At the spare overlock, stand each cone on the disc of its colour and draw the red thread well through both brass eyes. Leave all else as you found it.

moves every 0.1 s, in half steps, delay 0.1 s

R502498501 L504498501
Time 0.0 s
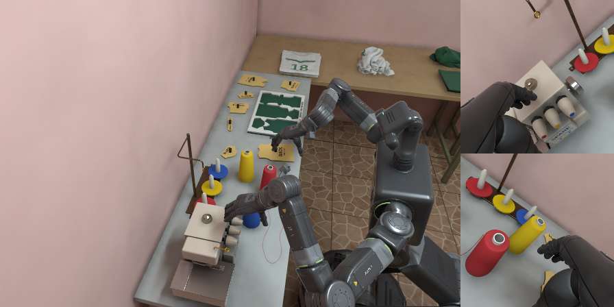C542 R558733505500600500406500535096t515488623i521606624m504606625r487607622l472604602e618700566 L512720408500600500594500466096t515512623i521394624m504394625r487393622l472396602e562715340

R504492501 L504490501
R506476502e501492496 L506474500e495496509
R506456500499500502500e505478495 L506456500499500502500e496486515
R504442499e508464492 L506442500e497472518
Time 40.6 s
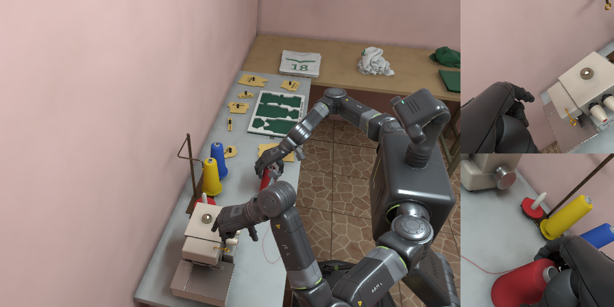C542 R540753489500600500401500490065t515507625i521587625m504587626r488588622l473590609e613705554 L500698379500600500597500474072t515512623i515395624m506457574r490460566l479461559e555702324

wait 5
Ri500499500m500498500r500499500l500497501
Rt500506500i500494500m500493500r500493500l500491501
Rt500511500i500489500m500488500r500488500l500487500
Ri500489500m500488500r500488500l500489500
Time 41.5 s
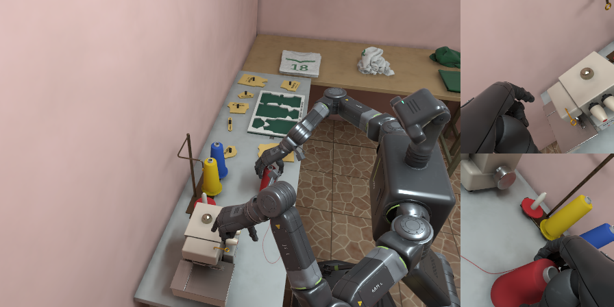C542 R540752489500600500401500490062t515508625i521585626m504585626r488586622l473586610e613705554 L500698379500600500597500474072t515512623i515395624m506457574r490460566l479461559e555702324

Rt500510500i500495500m500501500r500495500l500498499
Rt500503499m500499499r500496500l500499500
Rt501520496i500491498m500494498
Rt503533491i499481496m501487497
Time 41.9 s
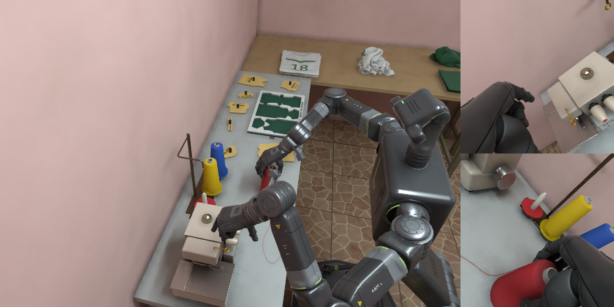C542 R540752489500600500401500490051t515514625i521579626m504581626r488575622l473577609e613705554 L500698379500600500597500474072t515512623i515395624m506457574r490460566l479461559e555702324

R502496501t504539488i499478495m501486496 Lt500498501i500506502
R502466501t503540487i499475494m501483496l500499500 Lt500493502i500513502
R500426500r500497500l500497500 Lt500488501i500516501
R498382499499500504500 Lt500487501i500512500
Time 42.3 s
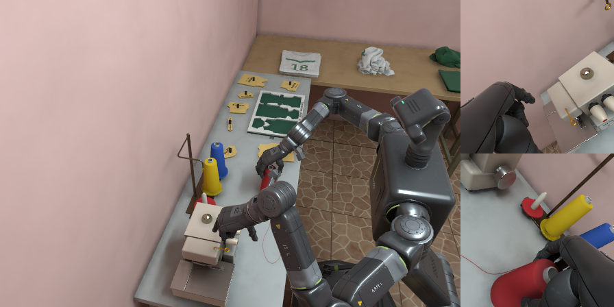C542 R540751489501600500401501490048t515517624i521579625m504580625r488573622l473576609e613704555 L500698379500600500597500474067t515510624i515400625m506457574r490460566l479461559e555702324

R500360500500500506500e494436498 L504498501t500490500i500509500
R496348501500502516500e500436500 L515514521498512506500i500511500
R489350503498504529500t503537488m500484496e504446499 L531536548494528515500i500512500
R480354505498506545500t503536489i500476495e514460504 L544558574490542522500t500498498i500511499
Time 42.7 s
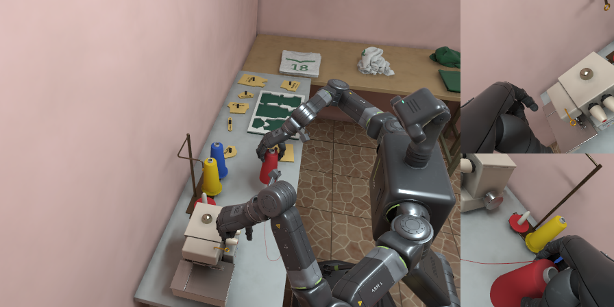C542 R539726489495600500401495490047t515517624i521579625m504580626r488571622l473573609e613693555 L501698380499600500596501472044t515496626i515416626m506457574r490460566l479461559e555702323

R473358507496508559500t502535489i500477495 L551564588491548526500t500492499i500512500
R471358507496510567500t502535490m501485496 L555572596491554526500t500490500i500512500
R471364507498508568500t502534490i499478495 L556574598488556528500t500488500i500511500
R474370505501506565500t502533491i499479496 L552574597488556528500t500489500i500506500
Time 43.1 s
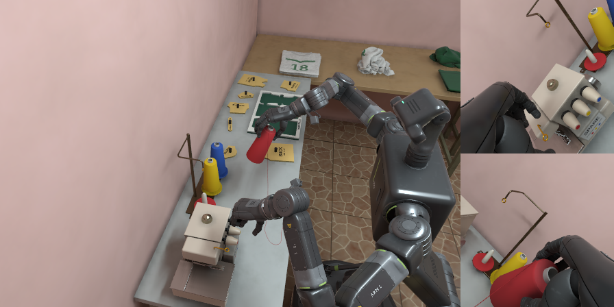C542 R532697490459591499409459496048t515516624i521578625m504580626r488570622l473573609e616687556 L509711396481598496581513443031t515490624i515431626m506457574r490460566l479461559e557711322

R476374504505504559500 L549574601490556528500t500489500i500504500
R481378503508504554500 L541574600490556528500t500489500
R483384502510502548500 L533572598490556528500t500489500
R487390501511502542500t502532491m500486497 L521570597490556528500t500494499i501508498r500500499
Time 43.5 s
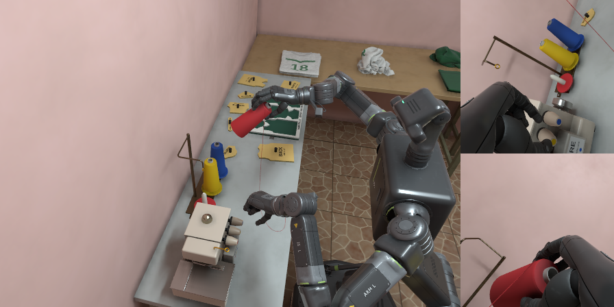C542 R526671491426568503432426497048t515516624i521578626m504580626r488570622l473573609e615685555 L518726416461592499550520416014t515477625i515437626m506457574r490460566l479461559e557721327

R489394501510500538500i499480496 L511566596490554528500t500499500i500501500
R494398500509500534500e488480491 L500564598490554528500t500499500i500501500
R496408501509500529500m500487497e490480491 L491560595490552528500t501487496i502510496m500500498r500500499l500500499
R500414500508500525500e494476492 L479556594491552526500t500499500i500498500m500499500r500500501l500500501
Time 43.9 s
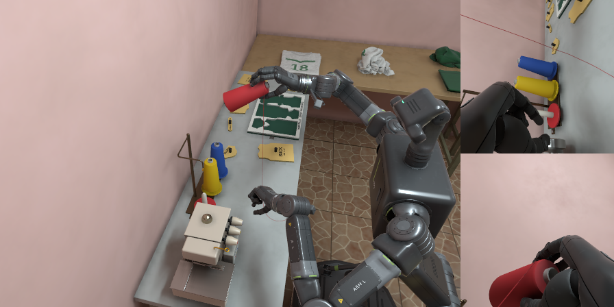C542 R522650492411546507454412491048t515516624i521578626m504579626r488570622l473573609e612682553 L520740437446583510510519402008t515471624i516441625m506457574r490460566l479461559e556730335

R501422498507500521500e491476489 L469552591491550526500t499500501i499496501m500500501r500500501
R502426499504500516500e491476489 L463550589491548526500t499504502l500500501
R502430499505500514500 L464552588491548525500
R502436499503500511500 L466546578492544523500
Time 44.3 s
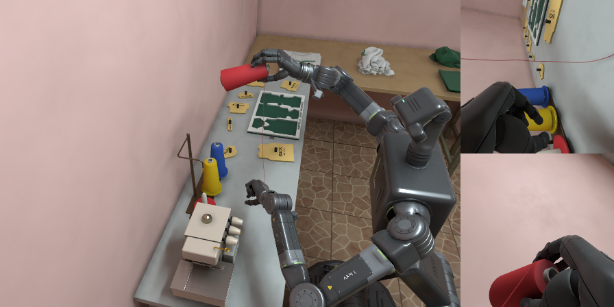C542 R521633492406533509466407487048t515515624i521578626m504579626r488570622l473573609e611677551 L515751456437574525473510404005t515468624i516440625m506457574r490460566l479461560e551731347

R502438499503500511500t501532492i500481496 L469536566493538519500
R502446499 L480520542496524514500
R505452497501500504500 L491506516498510506500
R505460495
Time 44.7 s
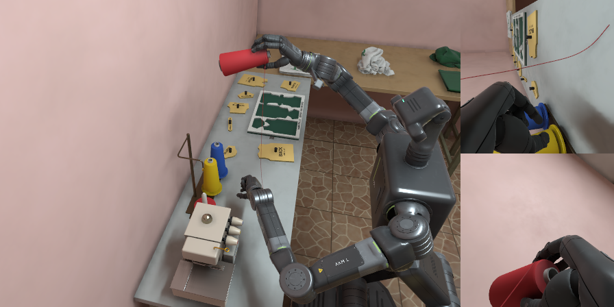C542 R521622493404527510472405486048t515515624i521578626m504579626r488570622l473573609e609673549 L509759471437567538449500414005t515468624i515439625m506457575r490460566l478461560e547728358

R505462495 L501498496
R503466497
R501468498
R502478499t502533491
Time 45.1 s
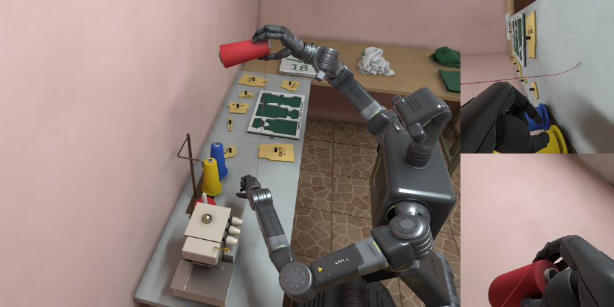C542 R521615492404527510472405485048t515515624i521577626m504579626r488570622l473573609e608669548 L509759471436567539448500414005t515468624i515439625m506457575r490460566l478461560e547728359

hold
hold
Rt502535491i499480496
R503496497501500502500
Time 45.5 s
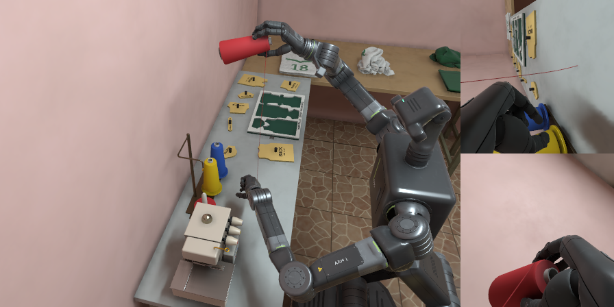C542 R521612493404527510472405486048t515515624i521578626m504579626r488570622l473573609e608668547 L508759471436567538448500414005t515468624i515439625m506457575r490460566l478461560e547728359

hold
hold
hold
hold
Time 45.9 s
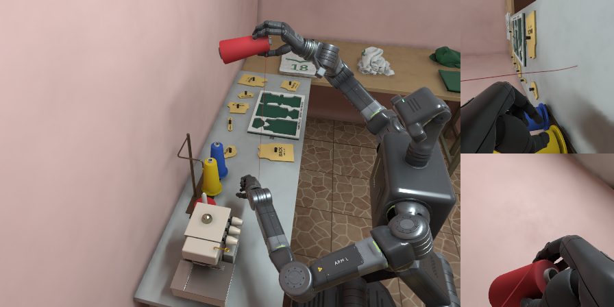C542 R521612492404526510473405485048t515515624i521578626m504579626r488570622l473573609e608668547 L508759471436567538448500414005t515468624i515439625m506457575r490460566l478461560e547728359

R503496497 L503496497
R502496494
hold
L502496499
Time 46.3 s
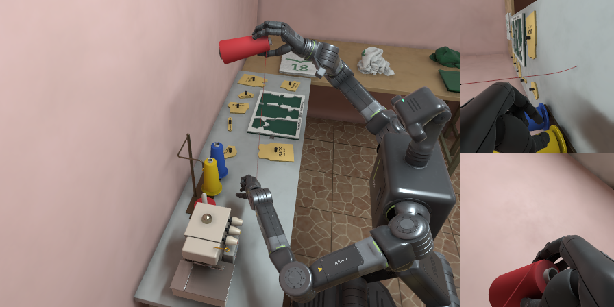C542 R521612492404526510473405485048t515515624i521578626m504579626r488570622l473573609e608668547 L509759471436567538448500414005t515468624i515439625m506457575r490460566l478461560e547728358

hold
hold
hold
L528502495
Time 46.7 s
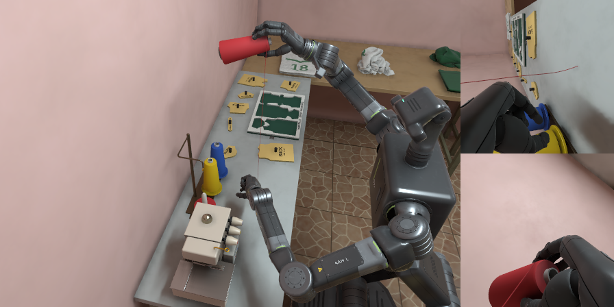C542 R521612492404526510473405485048t515515624i521578626m504579626r488570622l473573609e608668547 L509759471436567538448500414005t515468624i515439625m506457575r490460566l478461560e547728358

L555506494
L580512495500498500500
R505496497 L586512503501494502500
L582516525502486507500
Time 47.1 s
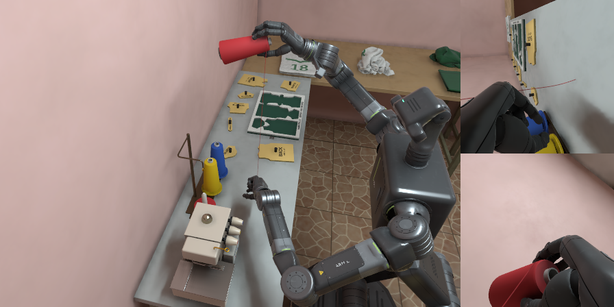C542 R521612492404526510473405485048t515515624i521578626m504579626r488570622l473573609e608668547 L518760470436567538449500414005t515468624i515439625m506457575r490460566l478461560e549731356

L572516549505478512500
L553512562507474512500
L536508558505474512500
L521504537504482509500
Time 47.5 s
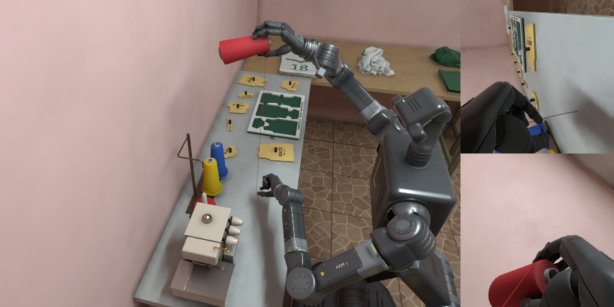C542 R521612492404526510473405485048t515515624i521578626m504579626r488570622l473573609e608668547 L531763478428562531460500408005t515468624i515439625m506457575r490460566l478461560e556745365

hold
hold
hold
hold
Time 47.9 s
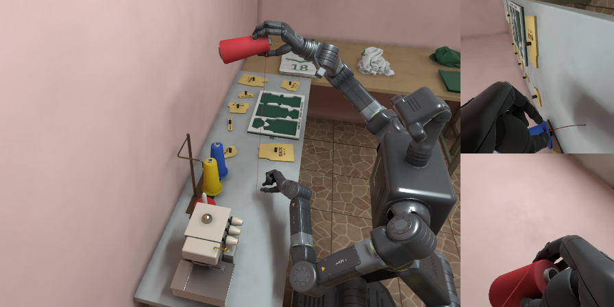C542 R521612492404526510473405485048t515515624i521577626m504579626r488570622l473573609e608668547 L534764483423559526467500405005t515468624i515439625m506457575r490460566l478461560e560750372

hold
hold
hold
hold
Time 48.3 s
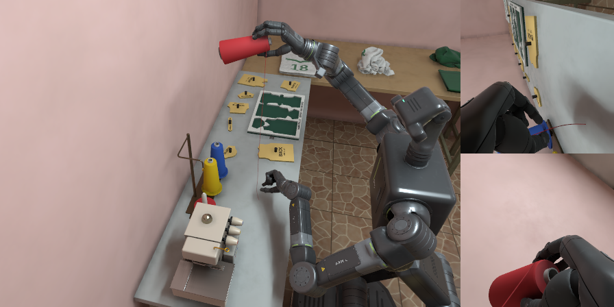C542 R521612492404526510473405485048t515515624i521577626m504579626r488570622l473573609e608668547 L534764482423559526467500406005t515468624i515439625m506457575r490460566l478461560e560750372

hold
hold
hold
L495514503491508502500
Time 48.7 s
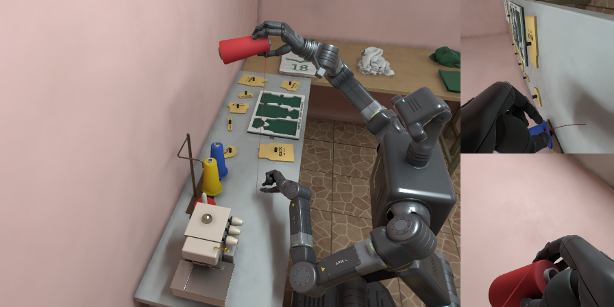C542 R521612492404526510473405485048t515515624i521577626m504579626r488570622l473573609e608668547 L534764482423559527467500406005t515468624i515439625m506457575r490460566l478461560e560750372

L486530506482514505500
L479538509481514507500
L477536508486510505500
L480528505
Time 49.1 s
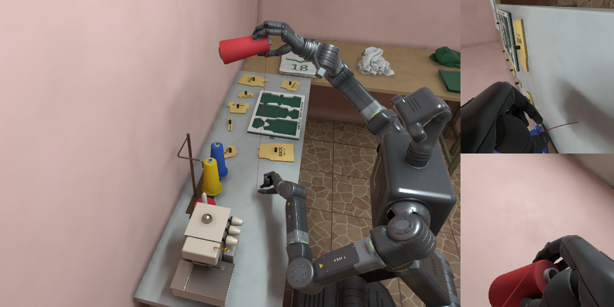C542 R521612492404526510473405485048t515515624i521578626m504579626r488570622l473573609e608668547 L531769484423559526461490408005t515468624i515439625m506457575r490460566l478461560e557747373

L483518502
L492510498
hold
L501498498
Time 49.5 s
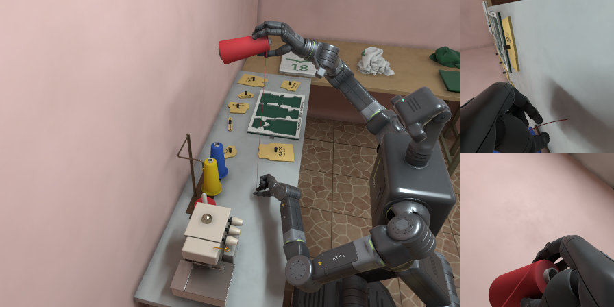C542 R521612492404526510473405485048t515515624i521577626m504579626r488570622l473573609e608668547 L527774485424559526459487410005t515468624i515439625m506457575r490460566l478461560e556746374

Lt500497500i500503500
Lt500494500i500505500
Li501505500
Lt500495500i501506500
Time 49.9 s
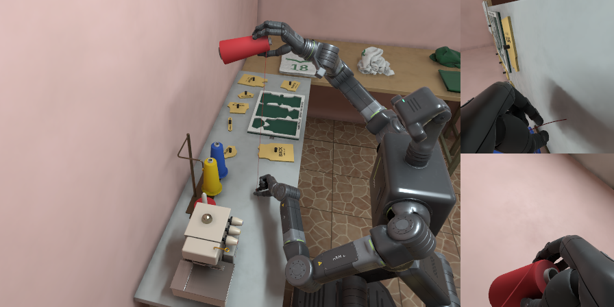C542 R521612492404526510473405485048t515515624i521577626m504579626r488570622l473573609e608668547 L527774485424559526459488410000t515464624i516442626m506457575r490460566l478461560e556746374

Rt502534491m501486496 Lt500495500i501505500
Lt500495500i500505500
Lt500495500i501506499
Lt500494499i501506498
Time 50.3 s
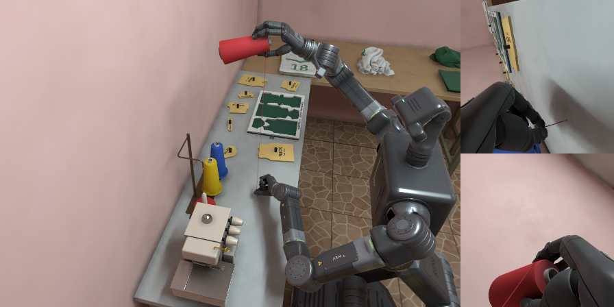C542 R521612492404526510473405485048t515515624i521577626m504579626r488570622l473573609e608668547 L527774485424559526459488410000t515460625i516447626m506457575r490460566l478461560e556746374

Lt500494499
Lt500496499i500503499
Lt501494498i501507498m500500498r500500498l501500498
Lt501491496i502511496m500500497r500500497l501500497
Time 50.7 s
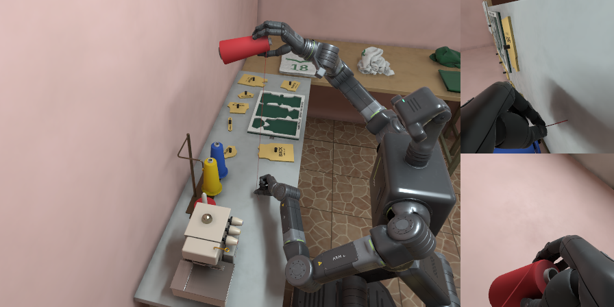C542 R521612492404526510473405485048t515515624i521577626m504579626r488570622l473573609e608668547 L527774485424559526459488410000t515458625i516448626m506457575r490460566l478461560e556746374

Lm500500497
Lm500500497r500500497l501500497
Lm500500497r500500497
L501488496509494496500m500500497r500500497l501500498
L500474494522482487500m500500497r500500497l500500498
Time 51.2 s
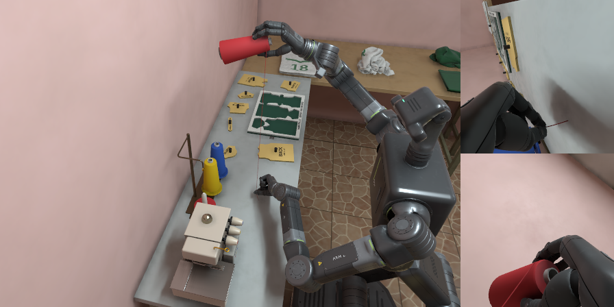C542 R521612492404526510473405485048t515515624i521577626m504579626r488570622l473573609e608668547 L527774485424559526459488410000t515458624i517449625m506457570r490460562l479461556e556746374

L500460492535470478500m500500497r500500497l500500498
L498452491543462472500m500500497l500500498
R497516489498500493500 L497444487548458469500m500500497r500499498l500499498
R488550476495498482500 L495440480550456468500m500500497
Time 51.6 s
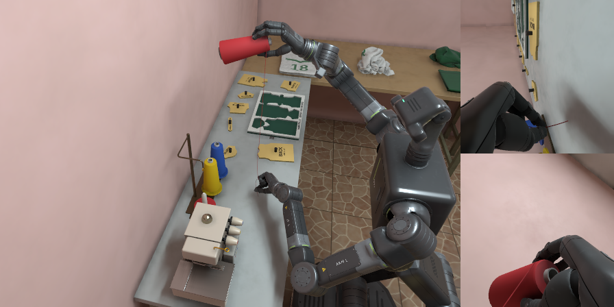C542 R521612492404526510473405485048t515515624i521577626m504579626r488570622l473573609e608668547 L527768484427564526476512404000t515458624i517449625m506457567r491460559l479461553e562753373

R477584463492496469500 L490434462550458470500m500499498r499499498
R473604453490496460500 L485428442547462473500m500499498r499499499l500499499
R469614452489496456500 L478420419544468477500m500499499
R468622450490494454500 L474414404541472480500r500499499l500499499
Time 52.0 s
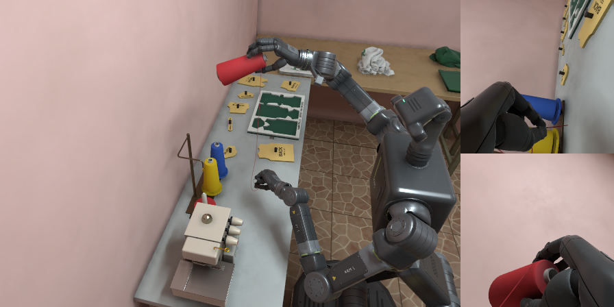C542 R517628487411544506455411489048t515515624i521577626m504579626r488570622l473573609e605669545 L525755477434570529509545411000t515458624i517449625m506456564r490459557l479460552e574763372

R468626452492494454500 L472414397538472481500r500499499l500499499
R468626456492496452500 L474414399538474481500
R467630462495496451500 L474414398538474481500r500498499e510506470
R465628468497494449500 L474414398538474481500e504504476
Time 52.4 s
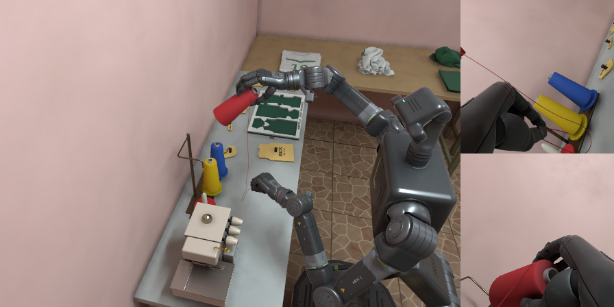C542 R511655477430571500429430493048t515515624i521577626m504579626r488570622l473573609e598672541 L520739458438570536533564431000t515458624i517449625m506455563r490458556l478458551e580766364

R466630472499494450500 L476422404536474483500e502502486
R467630476502494449500 L479428416531478484500
R468634481504492449500 L487448441522484489500
R467630485505492450500
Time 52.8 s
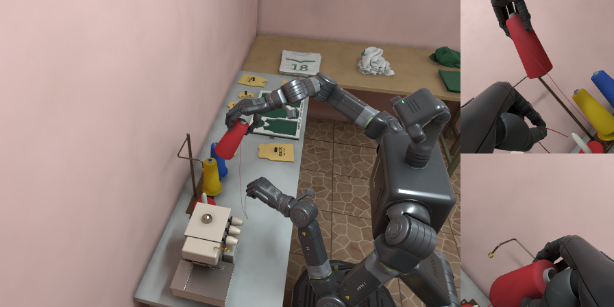C542 R505683471460591497409459490048t515515624i521577626m504579626r488570622l473573609e590677535 L515723439440568543551573456000t515458624i517449625m506455563r490457556l478458551e580766360

R458622488506492454500
R445610489505494460500
R425586492504496472500 L502498501
R407560493502498484500
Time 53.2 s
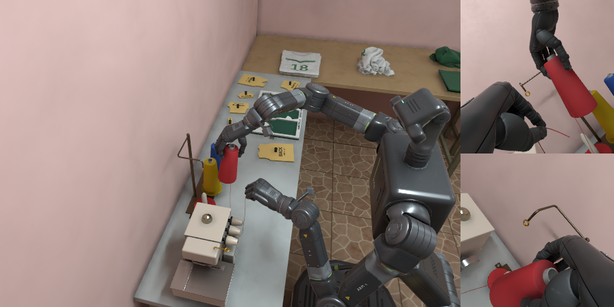C542 R497708469491600499402491484048t515515624i521577626m504579626r488570622l473573609e581684526 L514720436440567544554574460000t515458624i517449625m506455563r490457556l478458551e580766361

R402534496502500494500
R412518497
R422510497
R446502500501500502500
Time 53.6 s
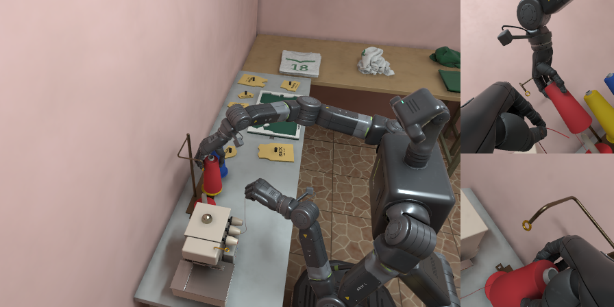C542 R479719468501600500401501483048t515515624i521577626m504579626r488570622l473573609e571686507 L514720436440567544554574460000t515458624i517449625m506455563r490457556l478458551e579766361

R475498501
hold
hold
hold
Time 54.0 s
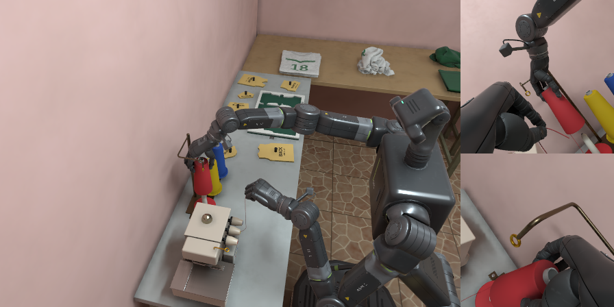C542 R471720467501600500402501483048t515515624i521577626m504579626r488570622l473573609e569686496 L514720436440567544554574460000t515458624i517449625m506455563r490457556l478458551e580766361

hold
R502494501
hold
R503494503
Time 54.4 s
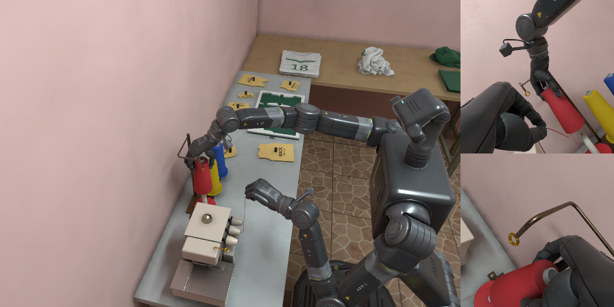C542 R471720468500600500401500483048t515515624i521577626m504579626r488570622l473573609e569686496 L514720436440567544554574460000t515458624i517449625m506455563r490457556l478458551e580766361

L503496503
hold
hold
hold
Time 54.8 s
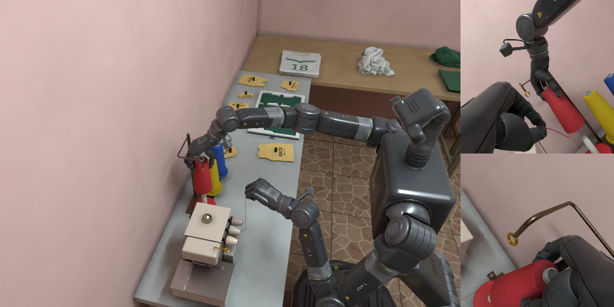C542 R471720468500600500401500483048t515515624i521577626m504579626r488570622l473573609e569686496 L514720436440567544554574460000t515458624i517449625m506455563r490457556l478458551e579766361

hold
hold
hold
hold
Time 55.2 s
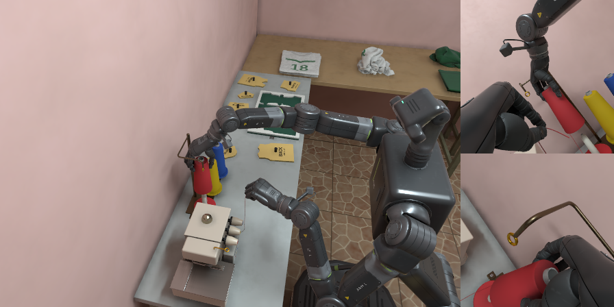C542 R471720468500600500401500483048t515515624i521577626m504579626r488570622l473573609e569686496 L514720436440567544554574460000t515458624i517449625m506455563r490457556l478458551e579766361

hold
hold
hold
hold
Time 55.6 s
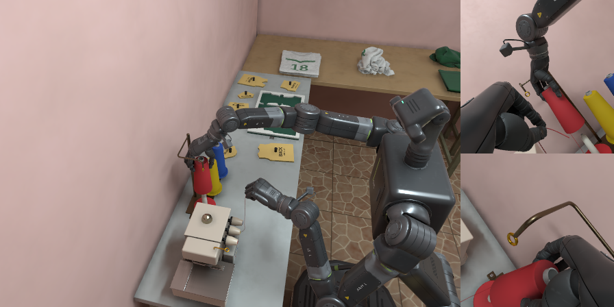C542 R471720468500600500401500483048t515515624i521577626m504579626r488570622l473573609e569686496 L514720436440567544554574460000t515458624i517449625m506455563r490457556l478458551e579766361

R504518501
R504544501
R504570501 L502498501
R502578501498500499500
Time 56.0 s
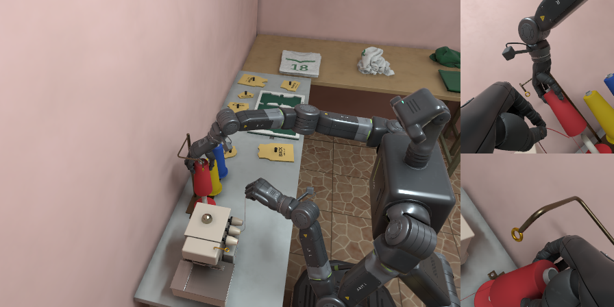C542 R471724468500600500401500483048t515515624i521577626m504579626r488570622l473573609e569688498 L514720436440567544554574460000t515458624i517449625m506455563r490457556l478458551e579766361

R504580501
R504574501
R504554499
R502534499t502526494i500485497m500489497
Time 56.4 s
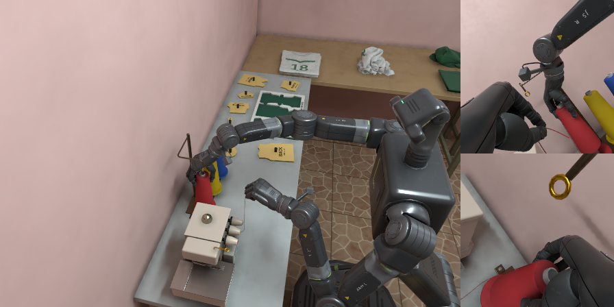C542 R471741468500600500401500483048t515515624i521577626m504579626r488570622l473573609e569697500 L514720436440567544554574460000t515458624i517449625m506455563r490457556l478458551e579766361

R502512501t501509499i500495499m500496499
R504504501t500499500i500501500m500501500r500501500l500501500
Rt500499500i500501500m500501500r500502500l500502500
Rt500498500i500502500m500502500r500503500l500503500
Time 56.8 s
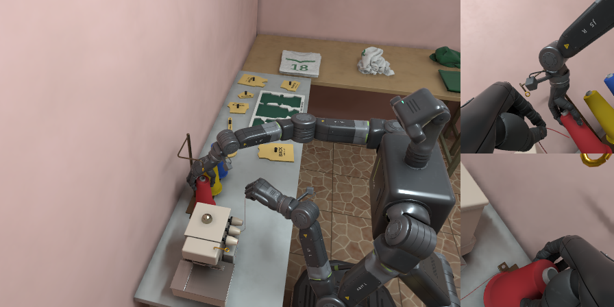C542 R471745468500600500401500483050t515514624i521579625m504580626r488571622l473573609e569699500 L514720436440567544554574460000t515458624i517449625m506455563r490457556l478458551e579766361

Rt500498500i500502500m500502500r500503500l500503500
Rt500494500i500505500m500505500r500507500l500507500
Rt500490500i500510500m500510500r500514500l500515499
Rt500492500m500508500r500514500l500514499
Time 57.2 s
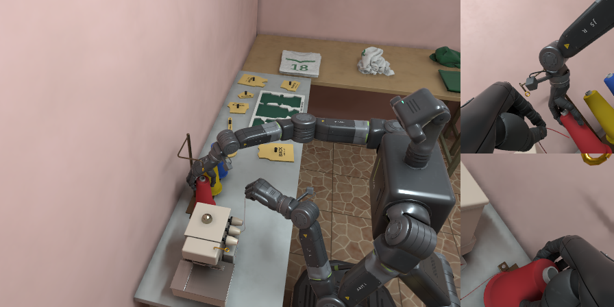C542 R471746468500600500401500483056t515511624i521582626m504583626r488575622l473577609e569699500 L514720436440567544554574460000t515458624i517449625m506455563r490457556l478458551e579766361

Ri500504500m500503500r500511499
Rt500499500
hold
Rt500501500
